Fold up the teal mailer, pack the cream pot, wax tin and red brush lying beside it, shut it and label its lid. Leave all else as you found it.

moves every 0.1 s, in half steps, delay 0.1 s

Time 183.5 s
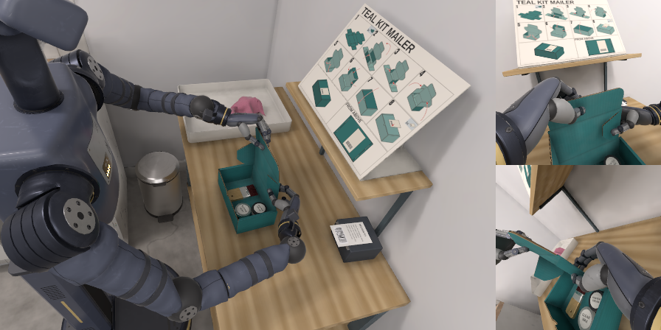C547 R537695407439518577578501562006t515538623i523558624m507559624r490543556l478542551e478684316 L525667428561566455421555473000t516459624i522446626m504449625r488452621l473452608e410673482

Rr500499502l501499502 L476520490519500447500i497518492m500503499
Rm500499500r500499503l501499503 L483528493516500446500t498477490i498520491r501503499
Rt501501500r500499503 L486536496517498448500t499478491i503522491r501502499
Rt501501500m500498499r500499503l500499502 L489542497517498448500t499479491i502521491
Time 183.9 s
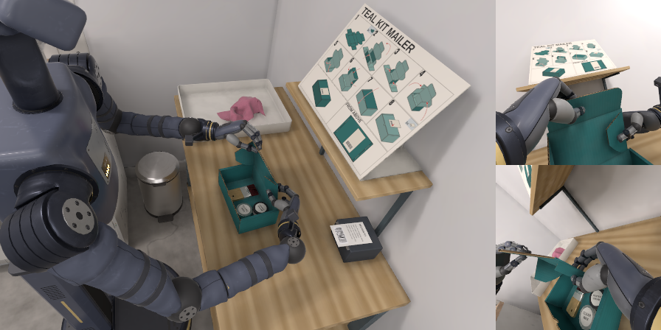C547 R537695407439518577579500562011t514535624i524560625m506561625r490542558l479541553e478684316 L520669426582543462448584483000t516458624i518445626m503448625r488452621l473452608e395687463

Rt501501500l500499502 L494548497517498448500t497480491
Ri499500500r500499502l500499502 L497552499516500450500
Rt501501500m500497499r500500502l501500502 L502554499515500451500
Rr500500502 L507554501515500451500t498481491i500519491m501505497e558510469
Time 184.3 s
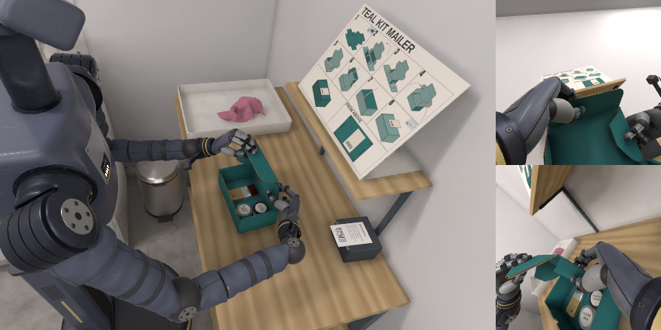C547 R537695407439518578579500562014t514533624i524562626m506563626r490541562l478539556e478684316 L517675425594509466489599497000t516458624i520446626m503447626r488449622l473450609e395696435

Rt501501500 L513552502515500451500e572502507
Rr500500501l500500501 L512540505512500459500t499478490i500515493r501507497e568496520
L509524504505500479500e541496512
Rr500500501
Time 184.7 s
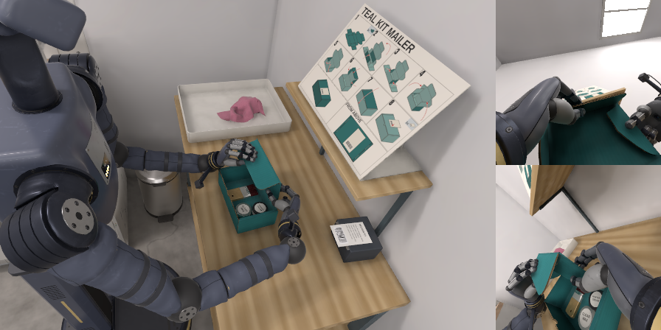C547 R537695407440518578579500561015t515533625i523563626m506563626r490541564l479540557e478683316 L519681425592482466522597509000t514461624i518449624m504447626r488448623l472448610e406696438

Lt504474488i503512495m501507496r500505497l501503499
Ri500497499
hold
Rl500500501
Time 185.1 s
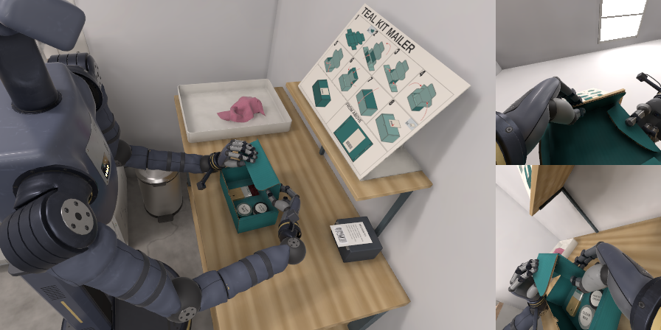C547 R537695406439518578579500561015t515532625i524562626m506563626r490541564l479540558e478684316 L519682425593483466522597510000t515461624i522449625m505447625r487447622l472448610e406696438

hold
Rt501501500i500499500m500498500 L504504503492500506500t501486495i498507497m500504498r501503499l500502499e495500503
Rt500501500i500499500m500499500l500500499 L505494502486500521500t500499500i500501500m500501500r500501500l500501500e471498518
R502502504500498500500t500499500i500501500m500502500 L505484502484500534500t500501500i500499500m500499500r500499500l500499500
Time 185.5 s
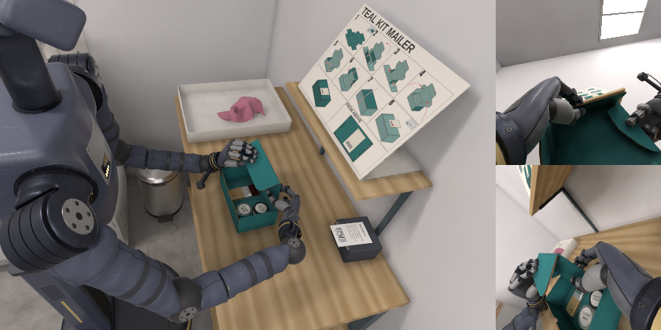C547 R537695407439518577579500562016t515532625i524563626m506563626r490541564l478539558e478684315 L519681426594488467515599507000t515462625i522448625m505446626r487446623l472447610e403696440

R507502505500496500500t500497500i500503500m500503500 L503478501484500538500t500502500i501497500m500497500r500498499l500498500
R509500504500496500500t500496500i500504500m500504500 L501474502484498538500t500503499i500496499m500496499r500496500l500497500
R506500499t500493500i500507500m500507500 L501474502484498538500t500506500i500492500m500493500r500496499l500491499
R502500495t500485499i500513500m500514500r500500501l501500501 L500474500485500540500t500514500i500483500m500486500r500485499l500479499
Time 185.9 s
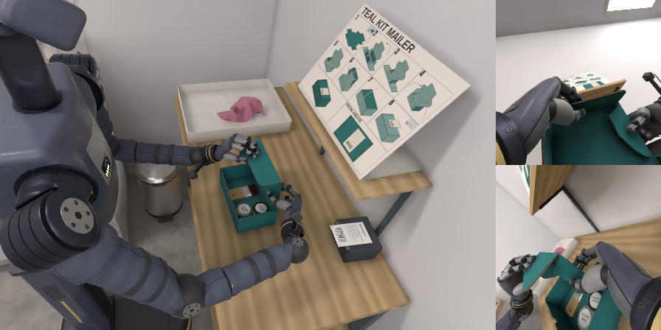C547 R538695407438518576577500563027t515525625i524568626m506568626r490541564l478539558e480682317 L520677426594511468487599496009t515465624i523442625m505441625r487442622l473442610e394695444

R501500488t500484498i500512499 L500474500487500539500t500521500i499476499m500481500r500481499l500475499
R499500482t500487498l500500501 L503472501488500536500t500521500i498473498m500480500r500478500l500481500
R500500475t500492499i500503500l500500501 L506472503488500536500i499486500m500486500l500490500
R504500469t501500500r500499501 L505480502489500531500i499497501r500492500l500495500
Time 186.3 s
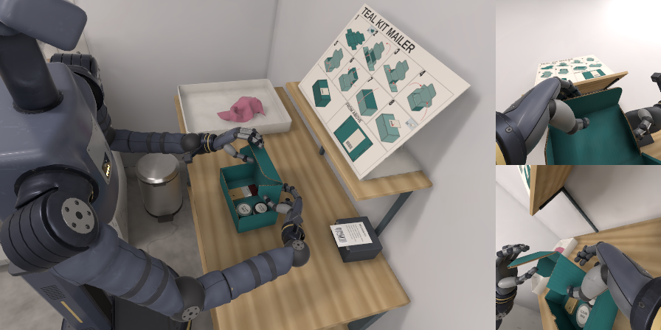C547 R538695403438518576578500563056t515509623i524579625m507579626r490541565l479539559e480683314 L520672426587534465459590486058t515488624i521413624m505418626r487418622l473416610e392691454

R509500461t500505501 L503490501l500497499
R513500448 L486486494498498508500
R518500431t500504501 L457462482498498513500i500501500l500499500
R506500431492504498500e494496446 L457446471498494522500
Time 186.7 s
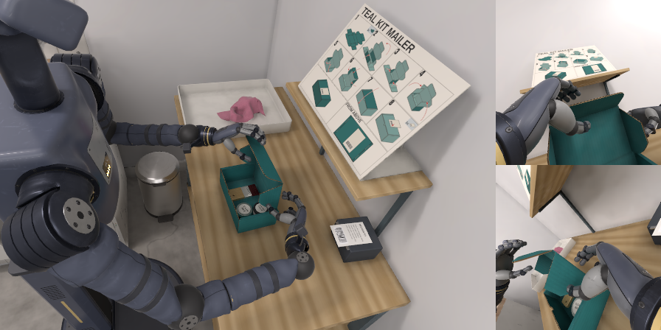C547 R541696392438518576578501563051t515513624i524580626m507579626r490540566l479539559e480682309 L516668424583542464450585482060t515491624i521416626m505416626r487415622l473413609e390690457

R480498450475512491500t500501500 L494448464503488535500
R460498467463520486500 L533456464506482545500
R455502479457522484500 L552464465507480551500
R454504486455522483500 L557470467505480552500
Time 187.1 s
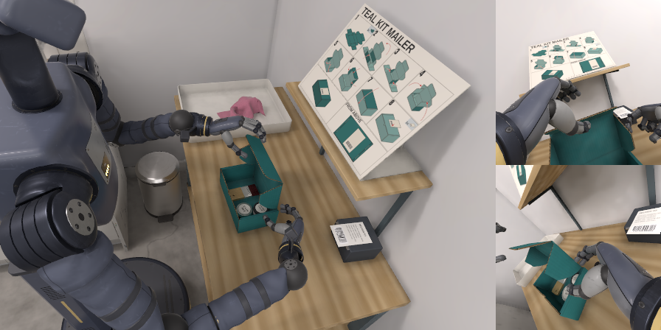C547 R535696384450542576585507552050t515514624i524580626m506579626r490540566l479539559e472683290 L520659417570566475429567477060t515491624i521416625m505416626r487415622l473413609e411691454

R454510500454524482500 L557482476503484555500e675466467
R455518513451526481500e482502483 L553498490496490561500e658436502
R458526527449526482500e483518523 L548512506488494563500e627424525
R463530536448528480500 L545522517483496561500e597428520
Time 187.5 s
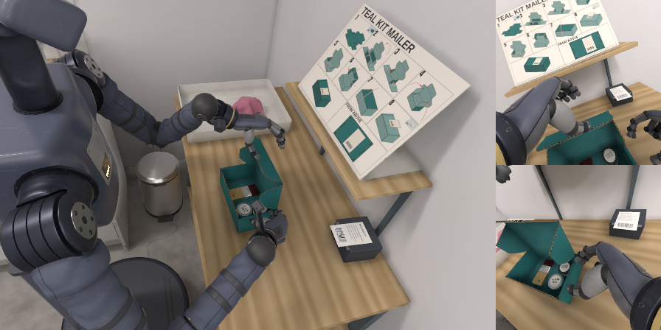C547 R526701385472573562594510532050t515514624i524580626m506579626r490540566l479539559e468683285 L531658414538589477410530469060t515491624i521416625m505416626r487415622l473413609e444680452

R477522528465520485500 L543528518480498561500m499500500e579432516
R492508511485510492500 L542528514480500561500e569428519
L530520509486500542500e545446517
L514508504495500516500e516476509
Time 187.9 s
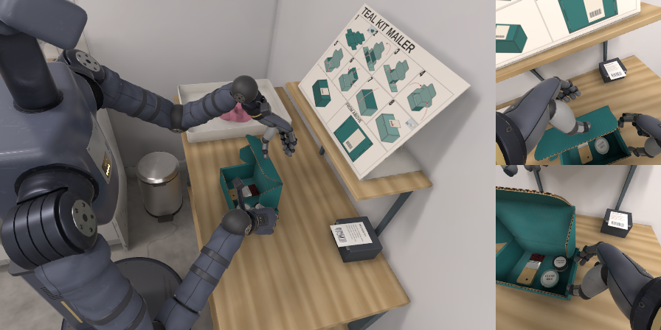C547 R524704388483584552598507521050t515514624i524580626m506579626r490540566l479539559e466686291 L537664417502594465406490467060t515491624i521416625m504416626r487415622l473413609e456669455

L501502502499500503500
hold
hold
hold
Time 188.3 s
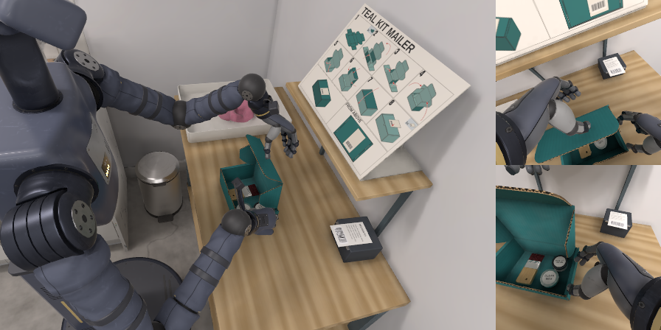C547 R524704388483584552598507521050t515514624i524580626m506579626r490540566l479539559e466686292 L537664417499593464407486467060t515491624i521416625m504416626r487415622l473413609e458666456

R502502499
L501500497
R500500500
L500500500
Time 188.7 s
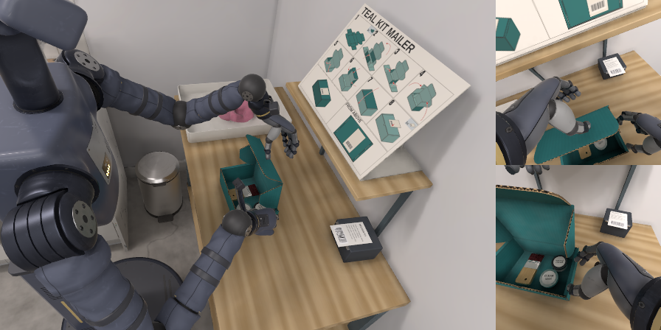C547 R524705388483584552597507521050t515514624i524580626m506579626r490540566l479539559e466686292 L538665417499593464407486467060t515491624i521416625m504416626r487415622l473413609e458666456

hold
hold
R498506505 L497510499497500504500
R496512509 L495518498498500508500
R496516509 L495522498498500508500
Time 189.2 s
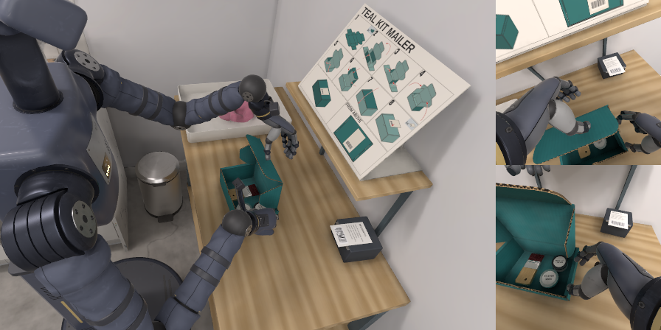C547 R524706388483584552597507521050t515514624i524580626m506579626r490540566l479539559e466686292 L537666417498593463407484467060t515491624i521416625m504416626r487415622l473413609e458666456

R497518504 L495522498496502509500
R498518501 L486524494496502514500
R497522499 L475528491495500516500e491504509
R498522501 L466534491e480508522
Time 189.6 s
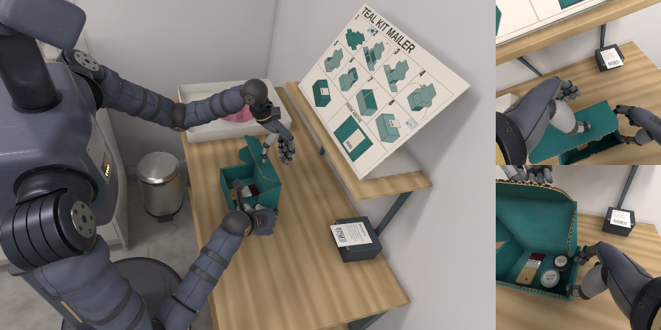C547 R524707389483583553597506521051t516514624i524580626m506579626r490540566l479539559e466687293 L535671415489591460408476469060t515490624i521416625m504416626r487415622l473413609e458667455

L463536490e468520521
Rt497501501i498500500 L463538490503500494500
Rt496501501 L466536491507500487500
R496522502 L470530491507500483500t499501500
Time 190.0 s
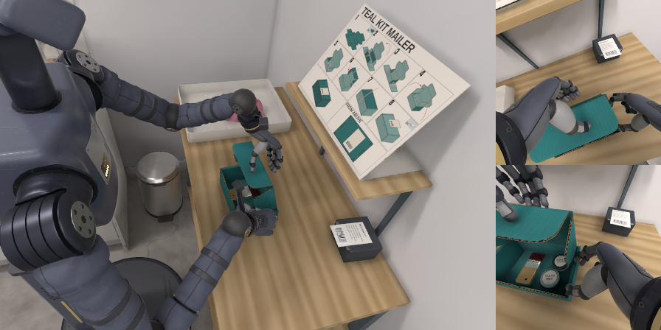C547 R524707389483583553597507522051t517513625i524579625m506579626r490540566l479539559e466687292 L526678413490592461408477468059t516490624i521416625m504416626r487415622l473413609e451671459

Rt495502500 L476524493508500482500
L481522494508502482500
Rt494502500 L484522495508502482500
Rt493502500 L484524495508500482500
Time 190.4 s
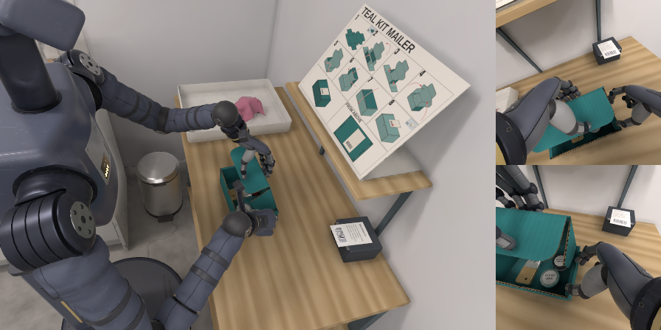C547 R524707389482583553597507522051t518514625i523580625m506579626r490540566l479539559e466687293 L521683411504595468406493468060t516491624i521416625m504416626r487415622l473413609e441678462

Rt493502499i500499500 L486526496509500479500e455526497
Rt492502499 L487528498509500479500t499499500e454526495
L490528498509500479500e454522500
Ri501499500 L490534498510498476500
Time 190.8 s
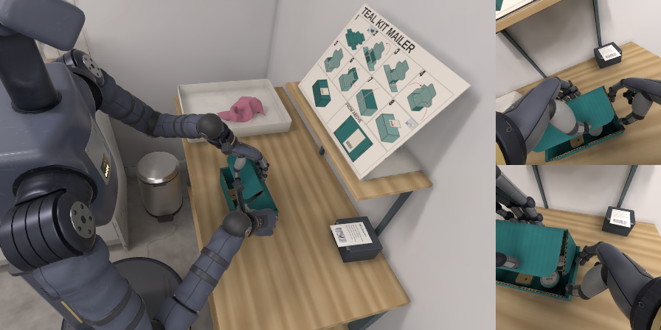C547 R524707389483583553597507521051t517513624i523579625m506579626r490540566l479539559e466687293 L518687410516595473406507467061t516492624i521416625m504416626r487415622l473413609e433681461

Rt491503500 L493544499514498475500
L498544501512500475500
Rt490503499 L504540503509500479500t498498500
L504534503509498484500
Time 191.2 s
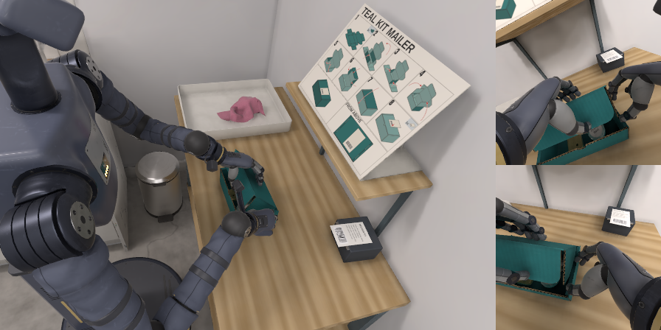C547 R524707389482583553597507521050t517514624i524579625m506579626r490540566l479539559e466687293 L517696409534592482409528469061t515492624i521416625m504416626r487415622l473413609e421686461

L501530502509498486500
Rt490503499 L496526500506500486500
L490524498504500486500t499497500
Rt489503499 L487524498m501500499r501500500
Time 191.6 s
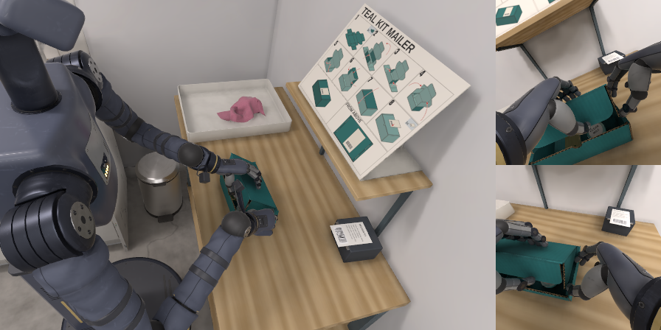C547 R524707389483583553598507521050t517514624i524579625m506579626r490540566l479539559e466687293 L515700409544589486413538470062t515492624i521416625m504414626r487414622l473413609e414688460

L487522498
Lm500501500r500501500l500503500
Rt489504500 Lt501492500i500504500m500504500r500501500l500505500
Rt488504500 Lt501491500
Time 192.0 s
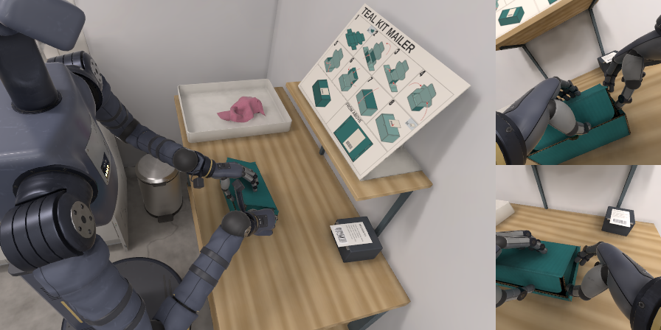C547 R524707389483583553598507521050t516514624i524579625m506579626r490540566l479539559e466687293 L513702408545588486413539470064t514492624i521415625m504412625r488411622l473416610e411689460

Ri500500501
Ri500501500 Lt501493500i500504500l500499500
Ll499500500
hold
R503502501500500500500
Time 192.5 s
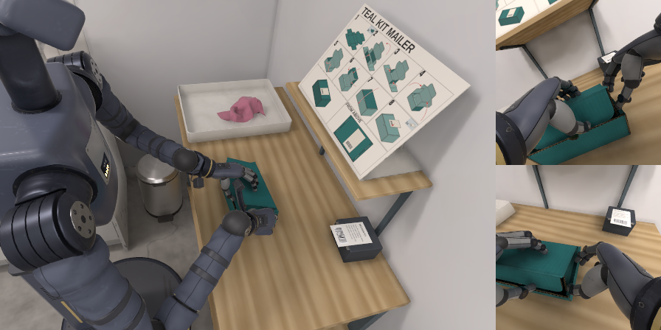C547 R524707389482583553597508521050t515514625i524579625m506579626r490540566l479539559e466687293 L513702408545588486413539470062t515491624i521415625m504412625r488411622l472417609e411689460

hold
Rt497501499 Ll501500500
Rt506499500
Rt507499500
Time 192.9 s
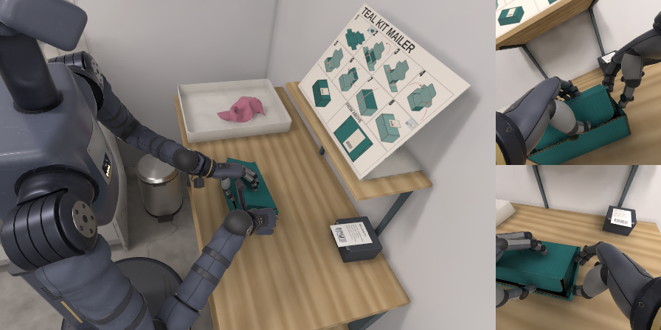C547 R524707389482583553597508521048t507516624i524580625m506579626r490540566l479539559e466687293 L513702408545588486413539470061t515490625i521416625m504413625r488412622l473417609e411689460

Rt508498500
Rt506497500m500501499 Lt501495500r500502500
Rt504496500i500502500m500502499 L503506501499498512500t500498500i500501500m500502500r500501500
Rm500502500 L504506503496498527500t500501500i500499500m500499500r500499500
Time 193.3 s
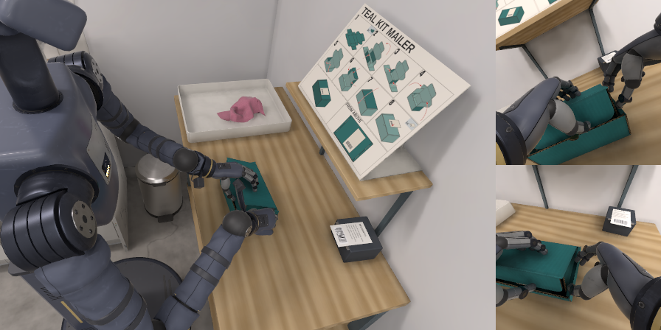C547 R524707389482583553597507521051t516514624i524580625m506580625r490540566l479539559e466687293 L513703408544589486413539470061t515490625i521416625m504413625r488412621l473417609e412689460

Rt499499500 L498506501498498535500t500502500i500498500m500498500r500498500l500498500
L489512497503498535500t500501500i500497500m500498500r500497500l500497500
L483518493505498531500l500497500
L480520493507498526500r500499500
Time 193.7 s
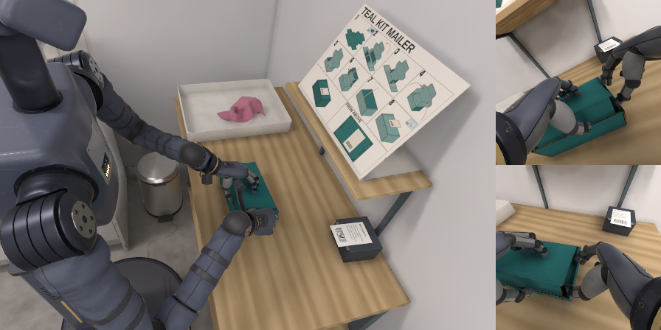C547 R524707389482583553597507521054t515512624i524580625m507582625r490540566l479539559e466687293 L511704408524596487407519469067t515493625i521414625m505407625r488409621l473414609e420688457

R499492498497500499500i499502500 L485520492509498516500t500501500i500499500
R498478492 L490520494509498509500m499504500r500502500
R502460470501500488500 L496518497m499504500
R505448443502502474500i500499500 L499516498m499504501r500502500
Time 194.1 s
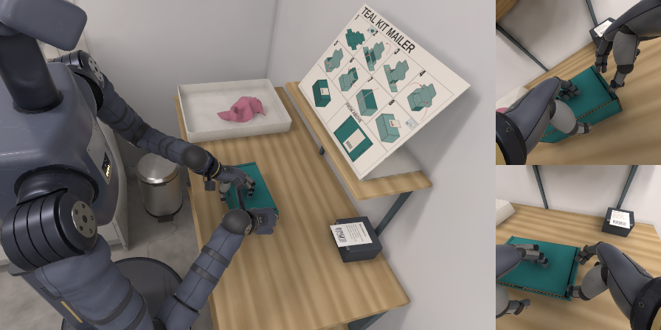C547 R524704388483584552598506521055t515512624i523582625m507582625r490540566l479539559e466686290 L508708407514599493406511468068t515494625i521413625m505408625r488410621l473413609e422689455

R524464444504502461500 L497514499501500502500m499504501
R554488462505504454500
R575510480506504452500 L501500502m500505501
R584522491507504449500 L502480504m500506501e516494505
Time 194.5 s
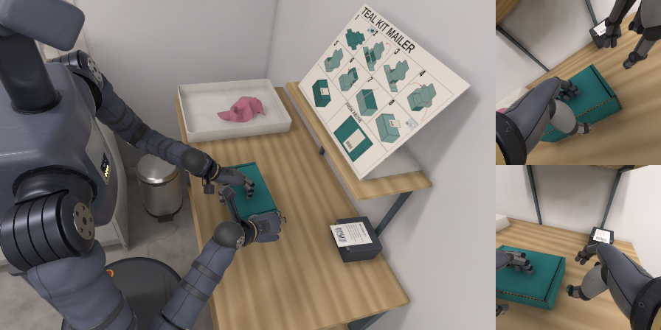C547 R533698378510583555595477519054t515512624i523581625m507582625r490540566l479539559e460685282 L508708406515599495406512468069t515494625i521413625m504407625r488411621l473413609e421689454

R585526493507504449500 L501454515499510503500m500506501
R584524491507504449500 L501434531501524502500t500501500i500499500m500501500
R582526492507504449500 L505444543502542504500l500496500
R586528495505504450500 L509466547504556503500
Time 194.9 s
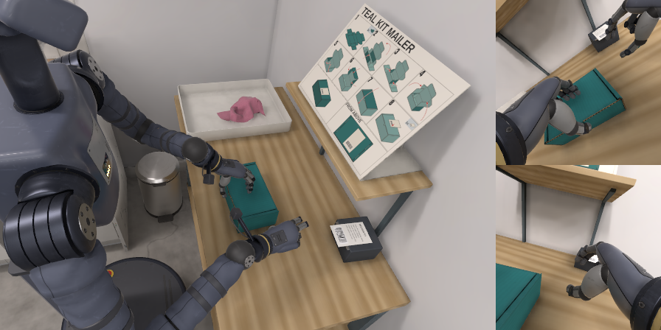C547 R550702376537573558583446515054t515512624i523581625m507582625r490540566l479539559e457688287 L508700410513599494404511476066t515494625i521413625m504413626r488411621l473413609e424686460

R588528496505504450500 L514482547504562503500
R586528495505504450500 L516486546504564503500
R557524497503504464500 L515486544504564503500l499500500
R521510500503502485500 L515488544503564501500
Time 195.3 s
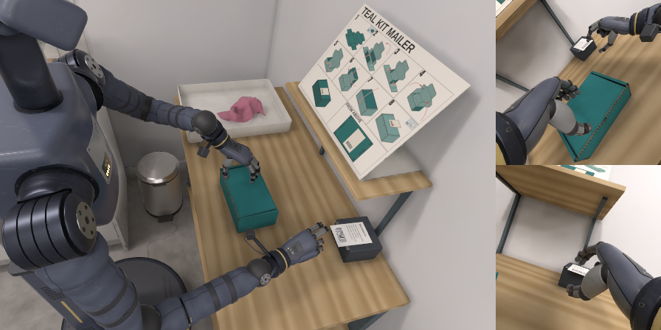C547 R571707375563550559555417511054t515512624i523581625m507582625r490540566l479539559e459693309 L510694421506600493404508526067t515494625i521412625m504412626r488411621l473409609e425671480

R502500499 L515486544503564501500
L514486543504564503500
L514486543504562503500l500501500
L515488544504562503500
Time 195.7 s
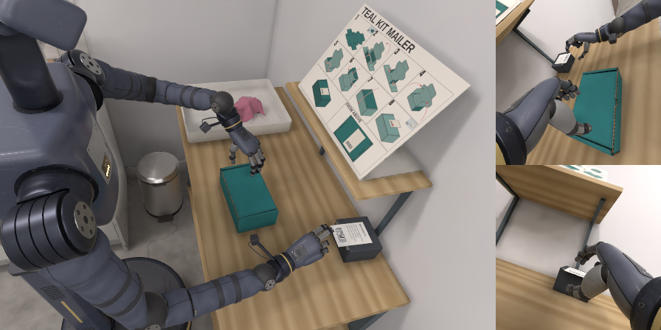C547 R572708375565547559552415510054t515512624i523581625m507582625r490540566l479539559e459693310 L513692429502600494423505563067t515494625i521412625m504412626r488411621l472410609e427662487

L516488543503564501500l500499500
L515488540504564503500
L508490528503546501500
hold
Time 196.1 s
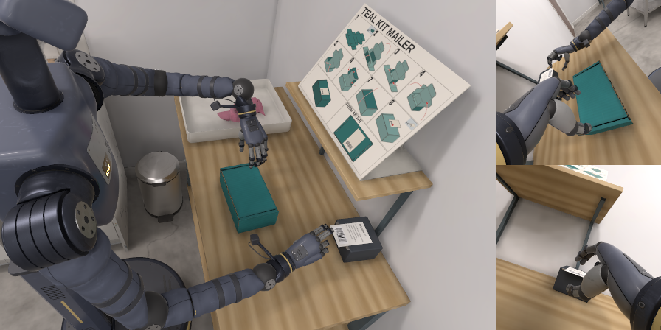C547 R572708375565547559552415509054t515512624i523581625m507582625r490540566l479539559e459693310 L516689438498600497460502591067t515494625i521412625m504412626r488411621l472409608e436656487

L499500503500504500500
hold
L500500500
R502500499t500502500i500498500m500498500 Lt500499500i500501500m500502500r500502500l500502501
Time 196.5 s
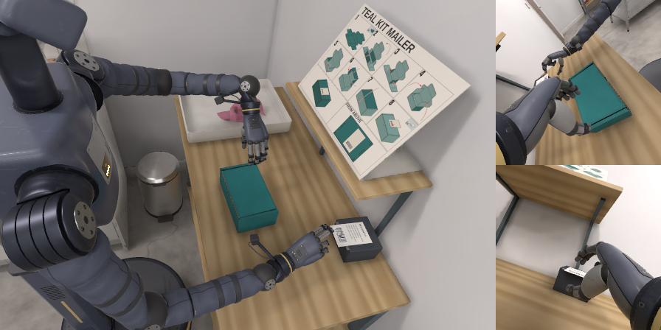C547 R572708375565547559552415509054t515512624i523581625m507582625r490540566l479539559e459693310 L516689440498600497468502595067t515494625i521412625m504412626r488411621l472409609e438655486

R517508502t500510500i500490500m500490500 Lt500491500i500510500m500510500r500510500l500511501
R537518505t500512500i500488500m500488500 Lt500489500i500512500m500512500r500512500l500512500
R552516508t500511500i500490500m500489500 Lt500489500i500512500m500512500r500512500l500509499
R558508510t500502500i500499500m500499499r500500499 Lt500490500i500505500m500506500r500505500l500502499
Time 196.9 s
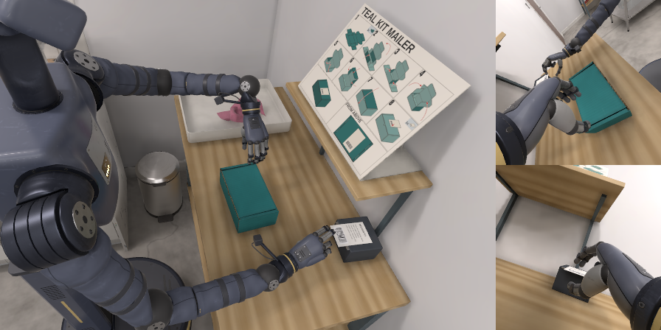C547 R578710376565547559552415509034t515522624i523571625m506571626r490540566l479539559e466690314 L516689440498600497468502595048t515486625i521422626m504422626r488421621l473421609e438655486

R549502508499500498500t500498500i501500500m500499500r500501500 Lt500497500i500505500m500505500r500505500l500505500
R532500505t500498500m500499500 Lt500497500l500504500
R517500502500500500500t500505499i500496499m500495499r500500499l500500499 Lt500497499m500502499
Rt500500501i500499500m500499500r500500499l500499500 Lt500499500
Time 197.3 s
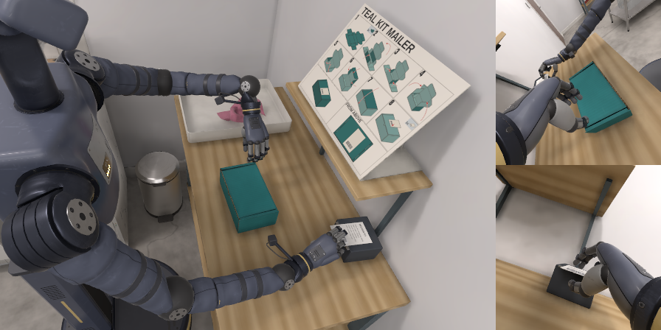C547 R587711377566546559552415510032t515522624i524570625m506569625r490541566l479539559e475686318 L516689440498600497468502595036t515479625i521428626m504429626r488427621l473426609e438655486

Rt500501500m500499500r500499500 Lt500499500
Rt500506499i499498500m500497500r500500499l500500499
Rt500501500i500501500m499500500r500500501l501500500
Rt500506499i500498499m500498499r500501500 Lm500500501
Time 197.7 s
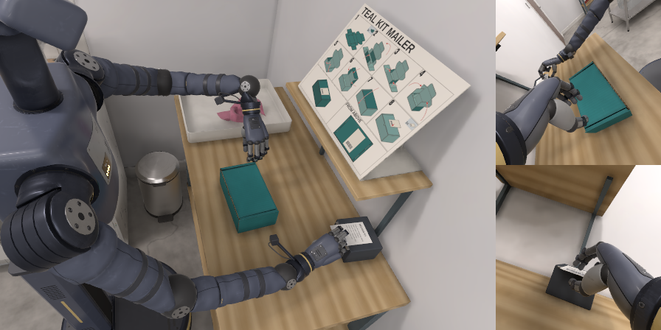C547 R587711377565547560552415509025t515527624i524568625m506566625r490540565l479539559e475686318 L516689440498600497468502595034t515478624i521429626m504429625r488428621l473426609e438655486

Rt500499501i500500501m500502501r500500501l500500501
Ri500500501 L498500501
hold
Rm500501500
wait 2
Rt500506500i500493500m500494500
hold
Rt500506500i500493500m500494500
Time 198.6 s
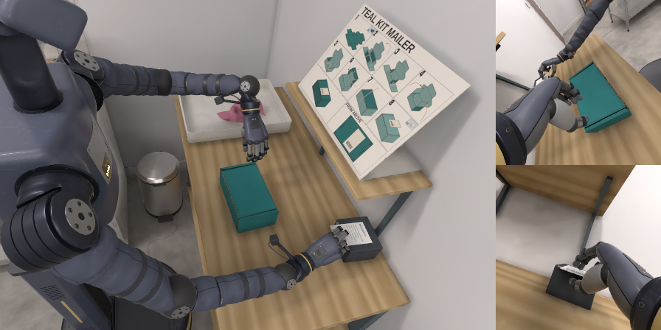C547 R587711377565547559552415509020t515529625i524564626m506564626r490540566l478539560e475686318 L516689440498600497468502595034t515478624i521429626m504429626r488428621l473426609e438655486

Rt500505500i500493500m500494500
Rt500505500i500493500m500494500
Rt500505499i500493499m500494499
Rt500506499i500494499
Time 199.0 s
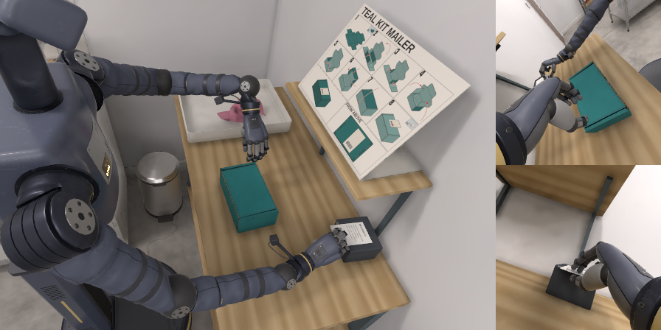C547 R587711377566547559552415509007t515535625i524556626m506558626r490540566l478539560e475686318 L516689440498600497468502595034t515478624i521429626m504429626r488428621l473426609e438655486

Rm500499500
Rt499500500i500499500m500498499
Rt500503499i499498499m500496498r500500499l501500499
Rt501508497i498496498m499493497r500500497l501500498
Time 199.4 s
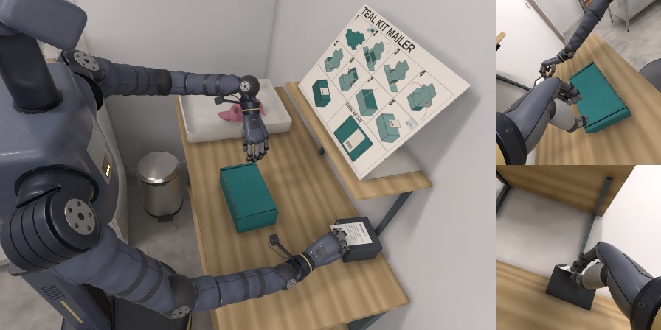C547 R587710377566546559552415509002t515538625i524552626m507557626r490540566l478539560e475686318 L516689440498600497468502595034t515478624i521429626m504429626r488428621l473426609e438655486

Rt501511496i498495498m499493497l501500497
R500500500r500500497
R499496498r500500497l501500497
R497488499t501508497m500493497r500500497
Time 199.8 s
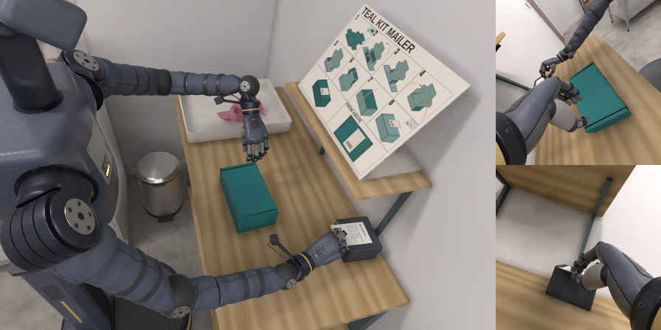C547 R587710378566546560552415509000t515540623i523552625m506556626r490540562l479539557e475686318 L516689440498600497468502595034t515478624i521429626m504429626r488428621l473426609e438655486

R495480498r500500497l500500498
R490464498i499494498r500500497l500500498
R480432497t502508497l500501498
R470410498t501505499i499495498m499498499r499501498l500501498
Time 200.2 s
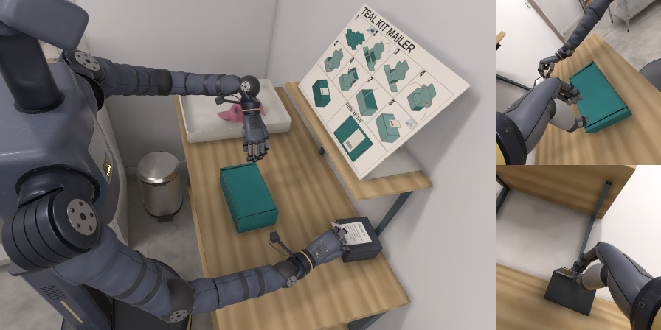C547 R586706377565547559552415510000t515541623i523551625m507553624r491540559l479539554e473687315 L516689440497600497468502595034t515478624i521429626m504429626r488428621l473426609e438655486

R453412509t501504499i499496498m499499499
R438432524500498500500l500501499
R422462540500496500500r500501499
R410484548500496500500t501506498m500498499l500501499
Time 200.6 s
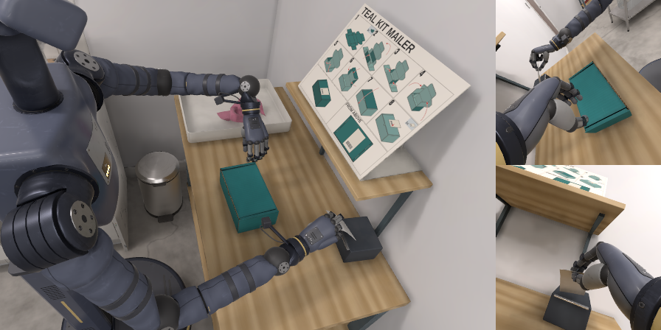C547 R575687380565547560552415510000t515540623i523551625m506554624r490541557l479540552e463691306 L516689440498600497468502595034t515478624i521429626m504429626r488428621l473426609e438655486

R406494553502496499500r500502499l500501499
R408494552502496499500t501505499
R408496552500494500500
R408496552500494500500
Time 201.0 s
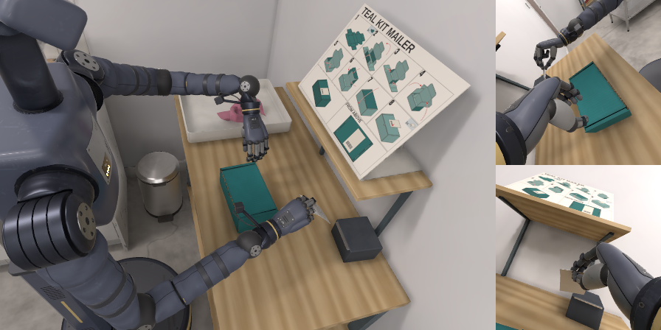C547 R554686391563547562552415511000t515540624i523551625m506554624r490542556l478542551e448696311 L516689440498600497468502595034t515478624i521429626m504429626r488428621l473426609e438655486

R409498551t501505498
R408498552500496500500
R408496552500494500500
R408496552
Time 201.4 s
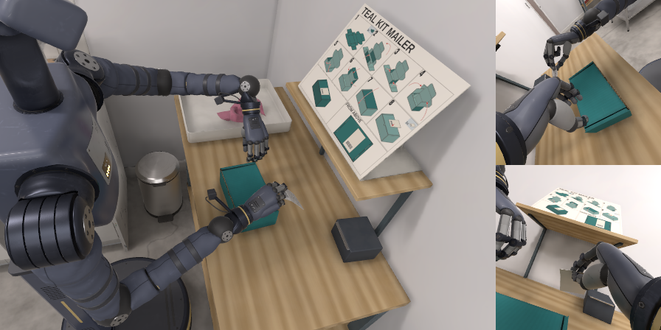C547 R534685402561547564552415513000t515540623i523551625m506554625r490542556l478542551e431697318 L516689440498600497468502595034t515478624i521429626m504429626r488428621l473426609e438655486

R408496552500496500500e424492532
R420496545500496500500e438490524
R455498526e465494512
R487500509t501506498i499495498
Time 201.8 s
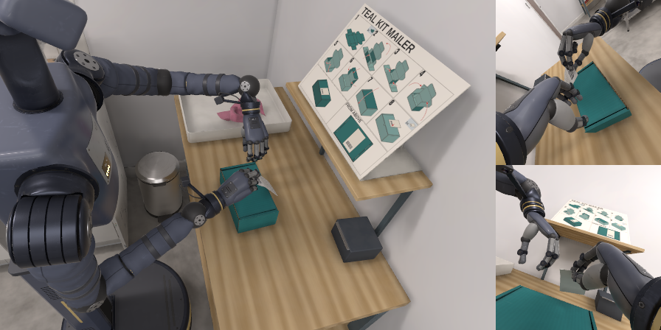C547 R516684412560547565551415514000t515540623i523551625m506554625r490542556l478542551e418696324 L516689440498600497468502595034t515478624i521429626m504429626r488428621l473426609e438655486

Rt501507498
hold
hold
hold
